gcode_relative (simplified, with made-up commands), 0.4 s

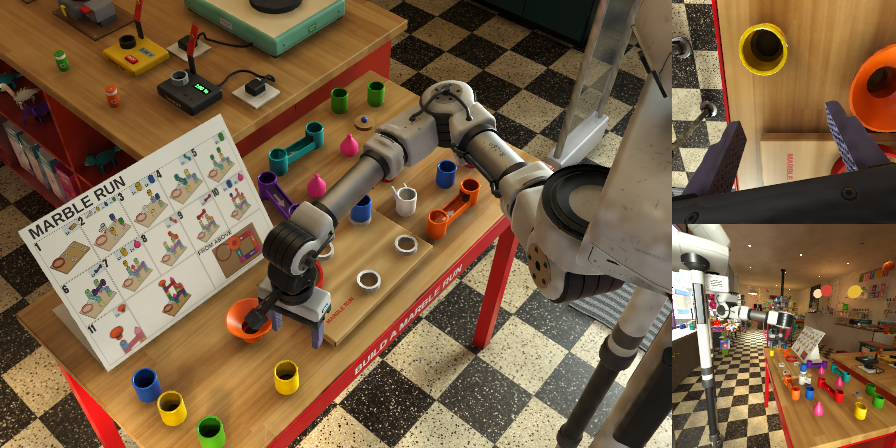R 621 101 98, 0 0 -100, 100 0 0, 68. Base. Camera 239 679 1145, 31 -59 -74, -89 -46 0

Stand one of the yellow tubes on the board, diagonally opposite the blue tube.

G91 G1 X-6.5 Y44.2 Z-11.0
